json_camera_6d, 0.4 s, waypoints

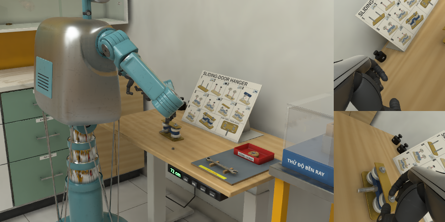R 14 56 1978, 0 95 30, 31 -29 91, 10, tips 17 29 106, 18 65 108, 6 43 74. L -162 -85 2256, 0 95 30, -96 9 -27, 27, tips 16 -18 106, 17 -76 107, 6 -44 74. Base. Camera 749, 0 -95 -31
{"right": {"position": [0.014, 0.056, 1.978], "rotation": [-0.950, -0.090, 0.298, 0.311, -0.285, 0.906], "gripper": 0.010, "thumb": [0.017, 0.029, 0.106], "index": [0.018, 0.065, 0.108], "middle": [0.006, 0.043, 0.074]}, "left": {"position": [-0.162, -0.085, 2.256], "rotation": [0.289, 0.291, -0.912, -0.957, 0.091, -0.274], "gripper": 0.027, "thumb": [0.016, -0.018, 0.106], "index": [0.017, -0.076, 0.107], "middle": [0.006, -0.044, 0.074]}, "base": [0.000, 0.000, 0.000]}

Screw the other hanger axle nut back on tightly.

{"right": {"position": [0.024, 0.094, 1.904], "rotation": [-0.976, 0.061, -0.207, -0.216, -0.299, 0.929], "gripper": 0.010, "thumb": [0.017, 0.029, 0.107], "index": [0.018, 0.065, 0.108], "middle": [0.006, 0.043, 0.074]}, "left": {"position": [-0.162, -0.086, 2.256], "rotation": [0.289, 0.292, -0.912, -0.957, 0.091, -0.275], "gripper": 0.027, "thumb": [0.016, -0.018, 0.106], "index": [0.016, -0.077, 0.108], "middle": [0.006, -0.044, 0.074]}, "base": [0.000, 0.000, 0.000]}
